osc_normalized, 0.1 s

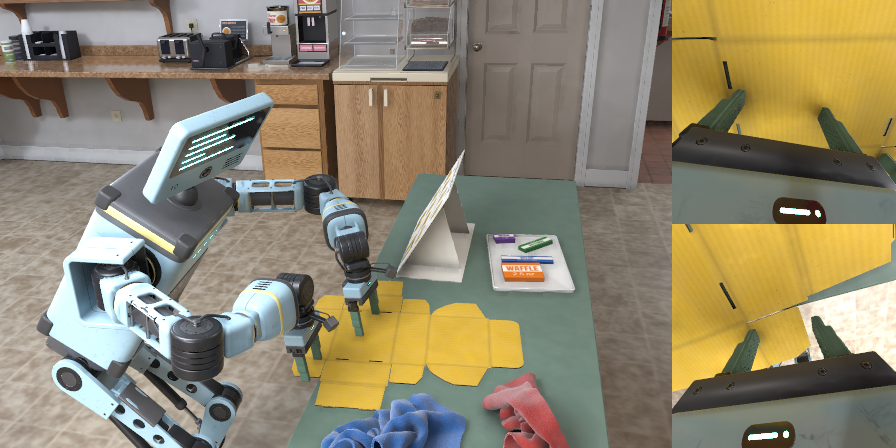R 478 -160 15, 12 4 -99, -12 -99 -5, 72. L 578 49 16, 15 -4 -99, -23 -97 0, 100. Base. Camera 836 -1436 952, -20 89 -40, 98 19 -5

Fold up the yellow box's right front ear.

[-0.003, 0.042, -0.005, 0.000, 0.000, 0.006, -0.31, 0.001, 0.000, -0.005, 0.000, 0.000, 0.000, -0.83, 0.000, 0.000, 0.000]
